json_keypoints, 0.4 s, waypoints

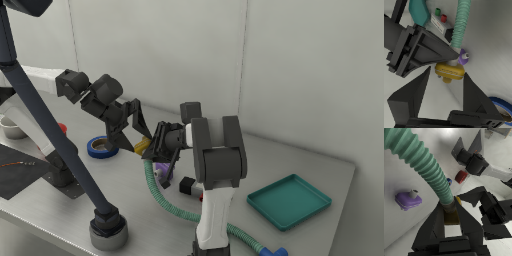R 200 46 993, -8 88 -47, -69 29 66, 27. L 203 81 1030, 64 -38 -67, -34 65 -68, 75. Camera -454 -655 1672, 66 54 -52, 64 -77 1
{"right": {"points": [209.2, -59.0, 1049.5, 216.0, 39.4, 977.1, 183.3, 53.2, 1008.1]}, "left": {"points": [126.8, 125.8, 1111.0, 187.0, 111.3, 997.8, 219.4, 49.9, 1062.6]}}

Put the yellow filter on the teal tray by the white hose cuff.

{"right": {"points": [232.4, -72.9, 1063.7, 245.1, 22.0, 989.1, 221.4, 37.1, 1013.4]}, "left": {"points": [132.1, 157.4, 1137.3, 194.2, 145.3, 1024.8, 230.5, 87.8, 1091.1]}}
